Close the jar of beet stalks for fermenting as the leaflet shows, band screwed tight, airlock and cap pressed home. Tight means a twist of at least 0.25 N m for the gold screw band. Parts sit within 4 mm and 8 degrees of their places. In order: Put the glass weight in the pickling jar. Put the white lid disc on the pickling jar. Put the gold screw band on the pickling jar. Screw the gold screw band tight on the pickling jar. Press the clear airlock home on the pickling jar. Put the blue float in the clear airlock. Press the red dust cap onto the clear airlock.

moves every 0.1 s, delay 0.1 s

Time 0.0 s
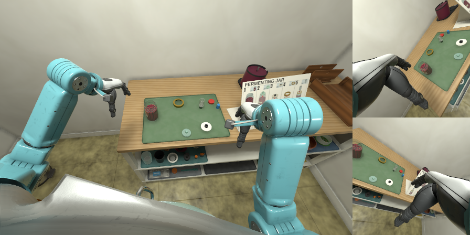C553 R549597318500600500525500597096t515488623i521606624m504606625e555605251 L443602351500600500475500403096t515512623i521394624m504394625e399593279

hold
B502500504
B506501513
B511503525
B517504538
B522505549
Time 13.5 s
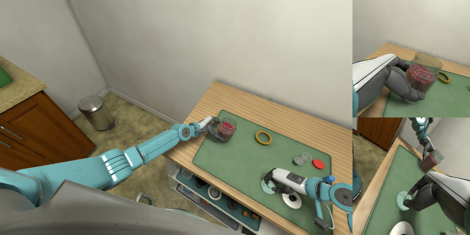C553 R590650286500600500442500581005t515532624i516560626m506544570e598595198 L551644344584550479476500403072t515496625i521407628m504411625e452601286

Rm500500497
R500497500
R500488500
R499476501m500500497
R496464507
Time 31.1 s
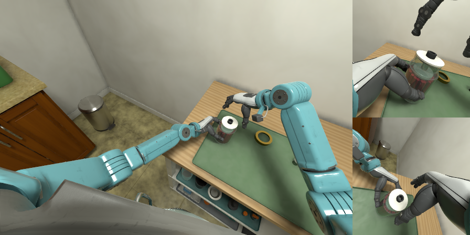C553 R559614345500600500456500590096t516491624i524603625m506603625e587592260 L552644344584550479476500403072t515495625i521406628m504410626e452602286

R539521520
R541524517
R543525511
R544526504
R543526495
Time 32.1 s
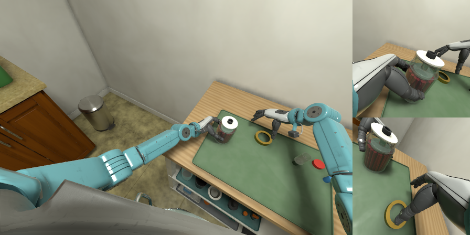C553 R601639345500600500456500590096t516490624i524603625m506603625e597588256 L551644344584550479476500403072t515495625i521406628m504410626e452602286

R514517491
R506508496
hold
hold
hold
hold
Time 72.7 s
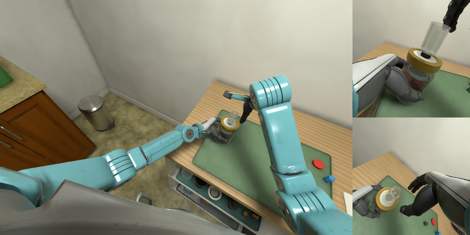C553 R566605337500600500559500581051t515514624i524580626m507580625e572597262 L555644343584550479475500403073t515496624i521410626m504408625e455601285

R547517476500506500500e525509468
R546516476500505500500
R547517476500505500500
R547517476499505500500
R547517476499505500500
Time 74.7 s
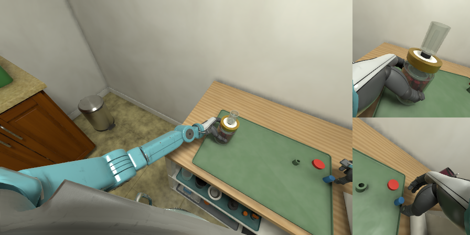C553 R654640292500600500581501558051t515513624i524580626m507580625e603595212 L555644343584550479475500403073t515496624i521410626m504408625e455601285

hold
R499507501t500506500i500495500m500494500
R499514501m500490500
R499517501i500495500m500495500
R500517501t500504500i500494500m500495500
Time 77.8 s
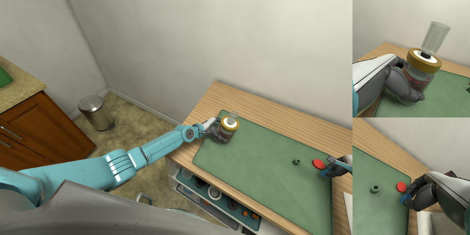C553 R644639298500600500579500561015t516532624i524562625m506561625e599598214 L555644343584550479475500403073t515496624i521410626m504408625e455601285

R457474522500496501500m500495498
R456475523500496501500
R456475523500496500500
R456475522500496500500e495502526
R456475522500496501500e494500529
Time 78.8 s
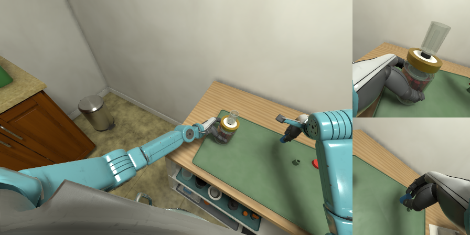C553 R598612321501600500569499573015t516532624i524562625m506561625e590600240 L555644343584550479475500403073t515496624i521410626m504408625e455601285

R456475522500496501500
R456475523499496500500
R456475523500495500500e486483537
R456476523500495500500t499509498e495477536
R456480522500495501500e500473534
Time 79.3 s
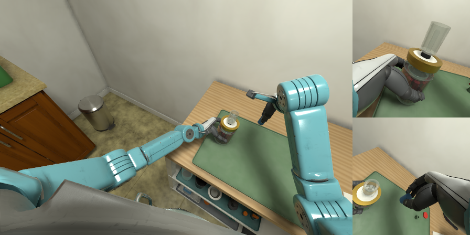C553 R575599333500600500563500578015t516532624i524562625m506561625e581595260 L555644343584550479475500403073t515496624i521410626m504408625e455601285

R457486522500495501500e500473530
R467499517500495501500e501482518
R478511511500496500500e502492507
R490511505e502499501
Re501500499
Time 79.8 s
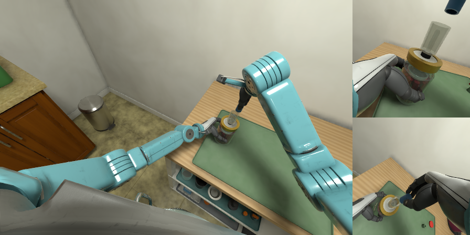C553 R556595342501600500556500583015t515532625i524562625m506561625e581584273 L555644343584550479475500403073t515497624i521410626m504408625e455601285

R500501500
hold
hold
Rt501510497
R500501500
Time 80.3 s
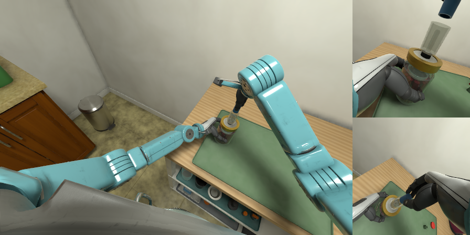C553 R555596342500600500556500583015t515532625i524562625m506561625e581584272 L555644343584550479475500403073t515497624i521410626m504408625e455601285

R501506500
R501512500
R501515499
R500515500
R500513500 Lt501477499
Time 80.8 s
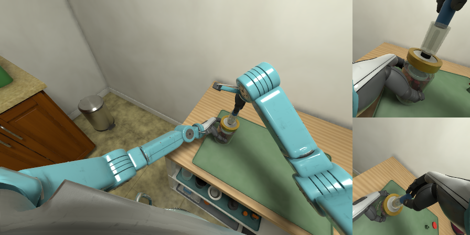C553 R555601342500600500556500583014t515532624i524562625m506561625e581586271 L555644343584550479475500403073t515496624i521410626m504408625e455601285

R500510500
R500505500
hold
hold
Rt501507498m500496498
Rt500502500i500499500m500499500
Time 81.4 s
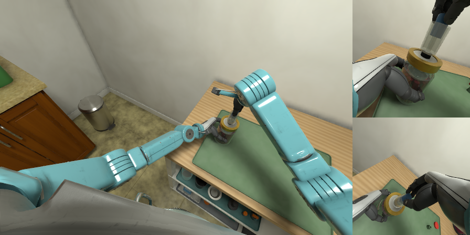C553 R556605342500600500556500583015t515532624i524562625m506561625e581588269 L555644343584550479475500403073t515496624i521410626m504408625e455601285

Rt500499500i500501500m500501500
Rt500499500i500502500m500501500
Rt500499500i500502500m500502500
Rt500498500i500503500m500503500
Rt500496500i500504500m500504500
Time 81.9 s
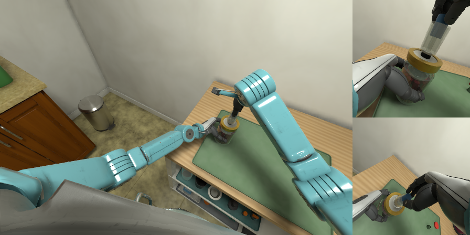C553 R555605342500600500556500583020t515530625i524565625m506564625e581588269 L555644343584550479475500403073t515497624i521410626m504408625e455601285

Ri500502500
hold
hold
hold
hold
R509498497t500496500i500505500m500505500
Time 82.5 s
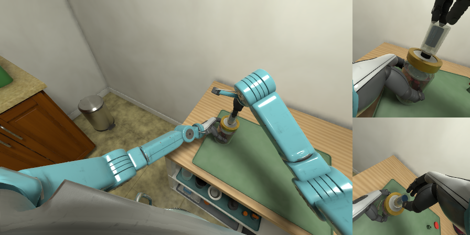C553 R555605342500600500556500583026t515526625i524567625m506567625e581588269 L555644343584550479475500403073t515496624i521410626m504408625e455601285

R520498493t500490500i500510500m500510500
R534504488t500485500i500515500m500515500
R543512486t500483500i500517500m500517500
R548517485t500485500i500514500m500514500e533504468
R548519484e533502466
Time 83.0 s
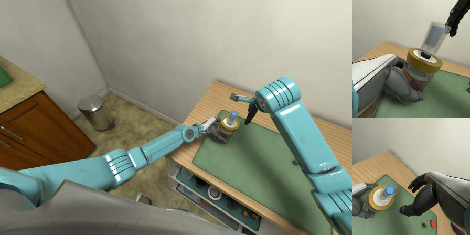C553 R570607337500600500556500583060t515510625i524585626m506585626e589589262 L555644343584550479475500403073t515497624i521410626m504408625e455601285

R548519484
R548519484
R548519484
R547520484
R547519484
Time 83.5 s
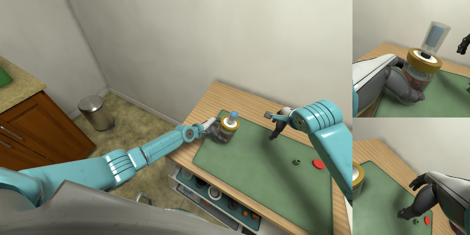C553 R596617329500600500556500583073t515502625i524590625m506590626e604589244 L555643343584550479475500403073t515496624i521410626m504408625e455601285

R548519484
R548519484
R548520484e516487474 Lt502477499
R548519484
R548519484
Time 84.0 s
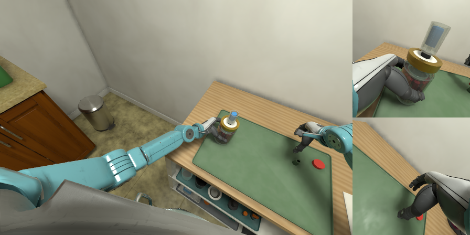C553 R621628320500600500556500583073t515502625i524590625m506590626e614585228 L555644343584550479475500403073t515496624i521410626m504408625e455601285

R547519484
R547519484
R546520484
R544521485
R535521488
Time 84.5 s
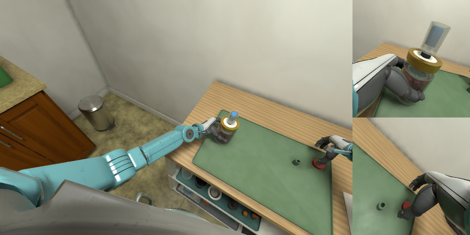C553 R646638312500600500556500583073t515502625i524590625m506590626e618580221 L555644343584550479475500403073t515497624i521410626m504408625e455601285

R525519491
R513511495
R504504499
hold
hold
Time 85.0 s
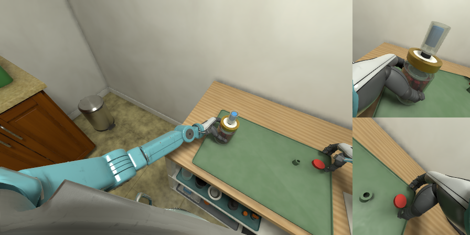C553 R655644309500600500556500583073t515502625i524590625m506590626e618579222 L555644343584550479475500403073t515497624i521410626m504408625e455601285

hold
R500507500t500504500i500495500m500495500
R500515500t500509500i500490500m500490500
R500519500t500510500i500495500m500495500
R500519500t500503500i500495500m500495500
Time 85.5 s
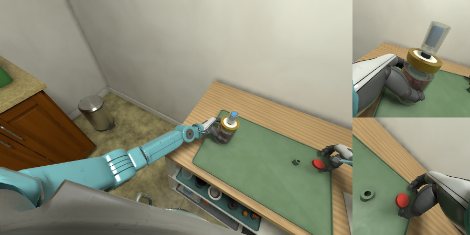C553 R655648309500600500556500583061t515508625i524584626m506584626e617581223 L555644343584550479475500403073t515497624i521410626m504408625e455601285

R500516500t500502500
R500511500i500499500
R500506500t501512499i500494500m500494499
Rt500502500i500499500m500499500
Rt500507499i500495499m500496499
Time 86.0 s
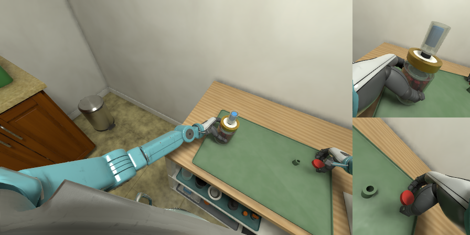C553 R655654309500600500556500583047t516516625i524579626m506578625e615583225 L555644343584550479475500403073t515497624i521410626m504408625e455601285

Rt500496500i500502500m500502500
Rt500497500
Rt500504500i500496500m500496500
Rt500505500i500495500m500495500
Rt500505500i500495500
Rt500504500i500495500m500496500
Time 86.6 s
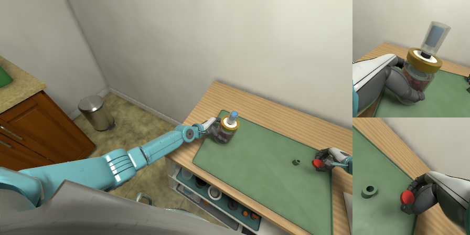C553 R655654309500600500556500583041t515519624i524575625m506575625e615584225 L555644343584550479475500403073t515497624i521410626m504408625e455601285

Rt500499500i500495500m500495500
Rt500501500i500499500m501500500
Rt501513498i499495499m500496499
Rt502527493i499491498m500491497
Rt503533489i498485496m499486495
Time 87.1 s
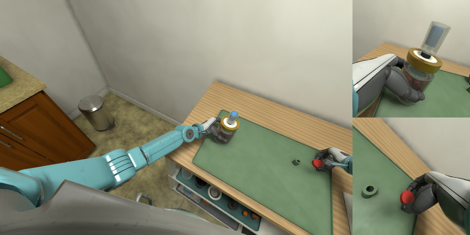C553 R655654309500600500556500583036t516522624i524573625m506573625e615584225 L555644343584550479475500403073t515497624i521410626m504408625e455601285

hold
Rt503531489i498482495m499483494
Rt503530490i498481495
hold
hold
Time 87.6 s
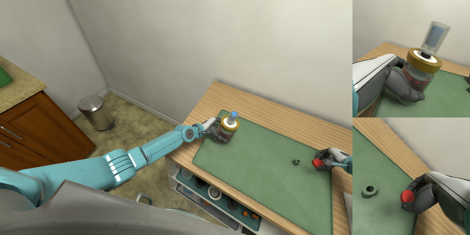C553 R655654309500600500556500583034t516523624i524572625m505572625e615584225 L555644343584550479475500403073t515497624i521410626m504408625e455601285

hold
R496490501
R489480503
R477473508500499500500
R465473512500498500500
R458473514500497500500
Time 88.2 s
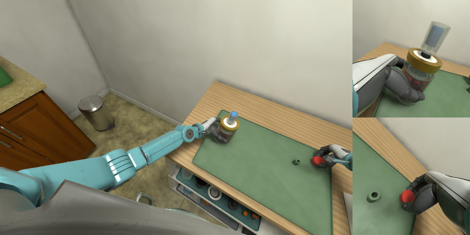C553 R650647311500600500556500583034t516523624i524572625m505572625e616582223 L555644343584550479475500403073t515496624i521410626m504408625e455601285

R456474514
R455474515500498501500
R455475515500498501500e498502510
R455475515500497500500
R456475515
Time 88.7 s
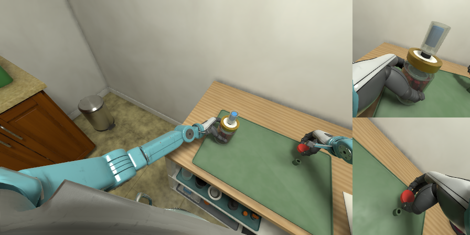C553 R627634318500600500552500585034t516523624i524572625m505572625e615584224 L555644343584550479475500403073t515497624i521410626m504408625e455601285

R455475515500498501500
R455475515499498501500
R455475515499498500500
R455475515500498500500
R456475515500497500500
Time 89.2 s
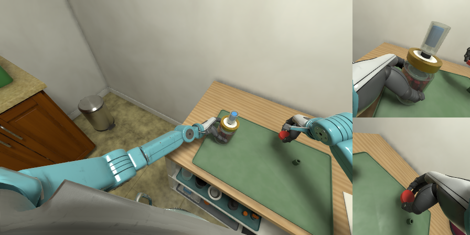C553 R603620326500600500549500587034t516523624i524572625m505572625e610587235 L555644343584550479475500403073t515497624i521410626m504408625e455601285

R456475515
R455475515500498501500t502531489m501485495
R455475515500498501500
R455475515500497500500
R455476515
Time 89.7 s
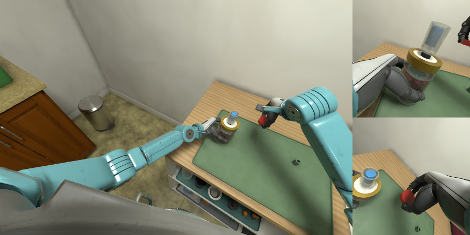C553 R580607334500600500546500589034t515523624i524572625m506572625e600588253 L555644343584550479475500403073t515497624i521410626m504408625e455601285

R454480515500497500500e475491534
R456486515500497500500
R466499511
R478511507500498501500
R490511503
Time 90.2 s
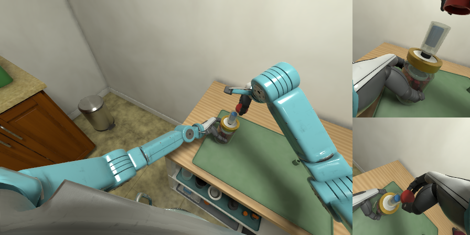C553 R558599341501600500542499591034t515523624i524572625m507572625e587585268 L555644343584550479475500403073t515497624i521410626m504408625e455601285

hold
R500501500
hold
Rt504532490
hold
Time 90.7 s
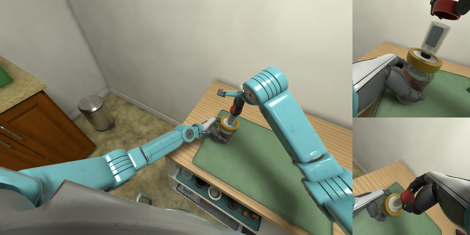C553 R555602342500600500541500591034t515523624i524572625m507572625e585586268 L555644343584550479475500403073t515497624i521410626m504408625e455601285

R500501500
R501506500
R502512500
R502514500
R500511500
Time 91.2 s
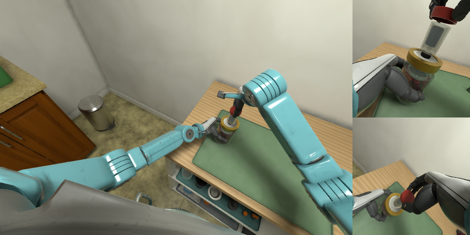C553 R555604342500600500541500591034t515522624i524572625m507572625e586587267 L555644343584550479475500403073t515497624i521410626m504408625e455601285

R499506500
R500502500t505532489m499485495
hold
hold
hold
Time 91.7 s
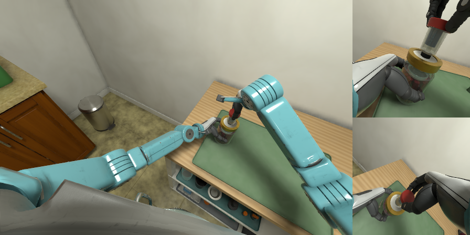C553 R555607342500600500541500591034t516522624i524572625m506571625e585588266 L555644343584550479475500403073t515496624i521410626m504408625e455601285

R500503500
R500506500
R500508500
R500509500
R500510500
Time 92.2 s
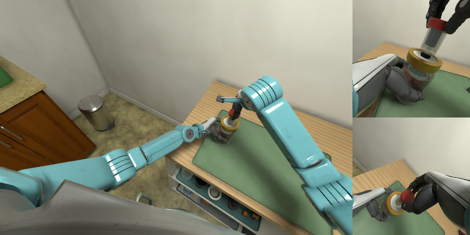C553 R555608343500600501540499591034t516522624i524571625m506571625e586589265 L555644343584550479475500403073t515496624i521409626m504408625e455601286

R500511500
hold
Rt503533489i498484496
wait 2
R500506499
R500502499
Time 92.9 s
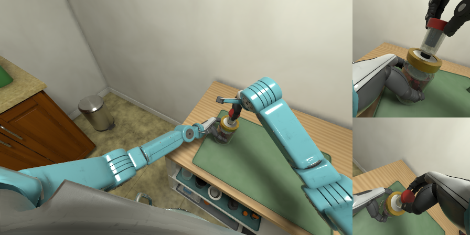C552 R555608343500600501541499591034t515522624i524571625m506570624e586589265 L555644343584550479475500403073t515496624i521409626m504408625e455601286

R500499500
R500497500
R500497500
Rt502530491i498485497m500487496
Rt503533489i498484496m500486495
hold
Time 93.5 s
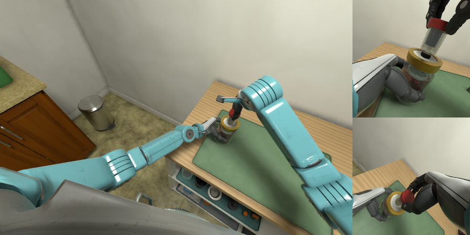C553 R555607342500600501541500591034t515522624i525571625m507571625e585589265 L555644343584550479475500403073t516496624i521409626m504408625e455601285

hold
Rt501517496i498491498m500492498 Lt500488500i500508500m500504500
Rt500499500i499500500m500499500 Lt499500500i500500501m500500501
Ri500501500m500501500 Lt500501500i500499500m500499500
Rt500499500i500502500m500502500 Lt500501500i500498500m500498500
Rt500499500i500502500m500502500 Lt500501500i500498500m500498500
Rt500499500i500503500m500502500 Lt500502500i500498500m500497500
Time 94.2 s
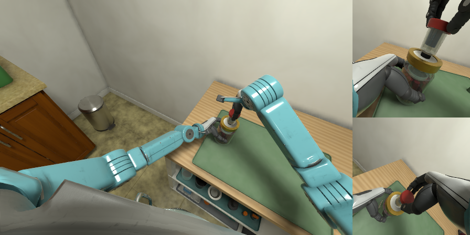C553 R555607342500600501541500591040t515519625i525574625m507573625e585589265 L555644343584550479475500403077t515499624i521407626m504406626e455601285

Rt500492500i500508500m500508500 Lt500510500i500494500m500492500
Rt500488500i500512500m500513500 Lt500510500i500493500m500492500
Rt500488500i499512500m500513500 Li500493499
Ri499507500m500507500
hold
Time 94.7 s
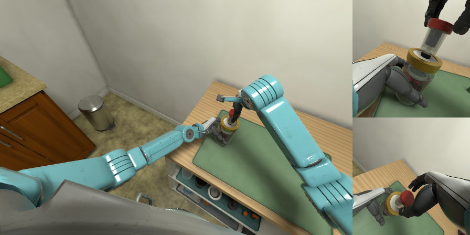C553 R555607342500600500541500591065t515507625i524587626m507587626e585589266 L555644343584550479475500403096t515509624i521398625m504398626e455601285

hold
R500494499 L494497501
R499482499 L485491504
R497473494 L475485506
R493470486 L469481508
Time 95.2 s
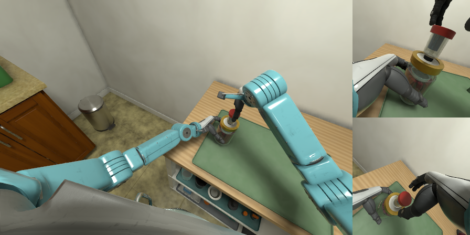C553 R555602342500600500540500591068t515505625i524588626m507588625e585588267 L551641344584550479475500403096t515510624i521397625m504397626e452602285

R490472477 L468481508
R487473474e509485509 L471482507
R486476472e534459515 L474484506
R489479473e542444516 L475485506
R492483475e532446513 L476485507
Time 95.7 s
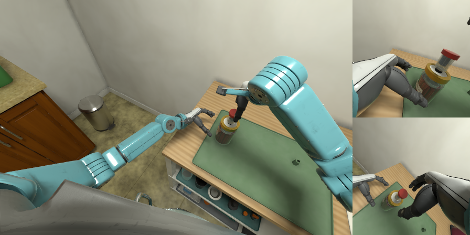C553 R549588330500600501540499592068t515505625i524588626m507588625e591579272 L536632348584550479476500403096t515510624i521397625m504397626e439604284

R494489484e517465508 L483490504
R497496493
hold
hold
hold
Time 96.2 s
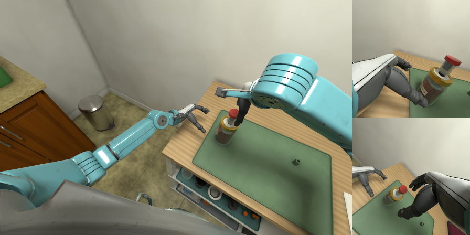C553 R547584324500600500541500591068t515505625i524588626m507588625e599564275 L530628349584550479475500403096t515510624i521397625m504397626e432603284

R500500500
hold
hold
hold
hold
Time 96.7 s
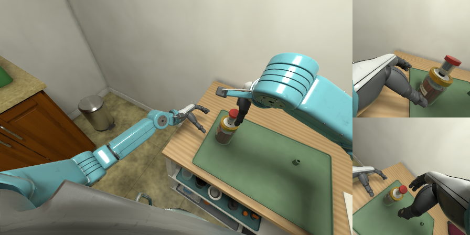C553 R547584324500600500541500591068t515505625i524588626m507588625e600564275 L530628349584550479475500403096t515510624i521397625m504397626e433603284

hold
hold
hold
hold
hold
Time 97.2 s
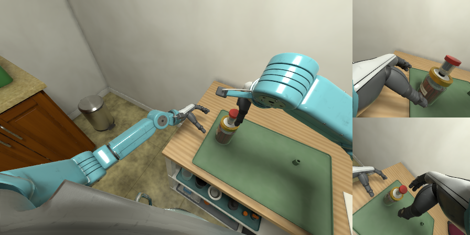C553 R547584324500600500541500591068t515505625i524588626m507588625e600564275 L530628349584550479475500403096t515510624i521397625m504397626e433603284

done
